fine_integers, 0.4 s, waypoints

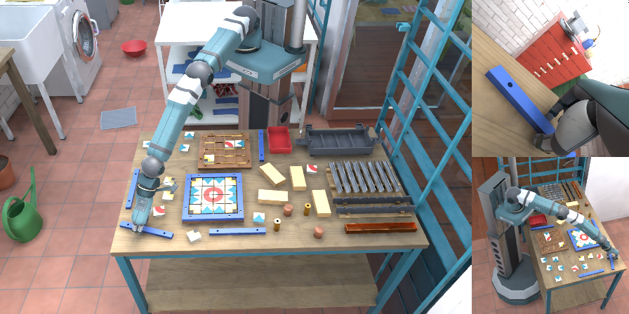R 790 189 16, 10 -17 -98, 88 48 0, 14, tips 15 24 124, 16 64 126, 7 44 74. Base. Camera 1082 927 1067, -52 -50 -70, -69 72 0
78980,18867,1608,15088,25545,-1500,1418,1538,2439,12442,1565,6360,12600,663,4354,7409,0,0,0

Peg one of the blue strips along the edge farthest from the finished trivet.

78992,18881,1647,15100,25541,-1442,0,1542,3055,12445,1677,5467,12609,660,4320,7269,50,0,-8
